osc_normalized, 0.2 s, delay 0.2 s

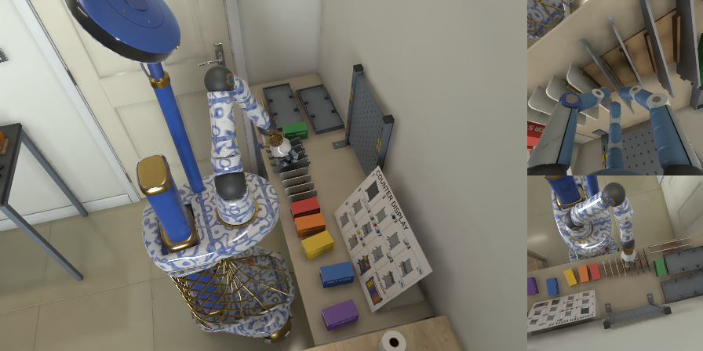R 343 232 873, 32 -2 -95, 85 44 28, 16, tips 0 -16 147, 14 8 147, -14 8 147. Base. Camera 7 -838 2217, 12 60 -79, 95 -29 -8

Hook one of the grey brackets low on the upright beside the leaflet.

[0.001, 0.002, -0.083, 0.002, 0.008, 0.000, 0.77, 0.000, 0.000, 0.000, 0.000, 0.000, 0.000, 0.000, 0.000, 0.000, 0.000, 0.000, 0.000]
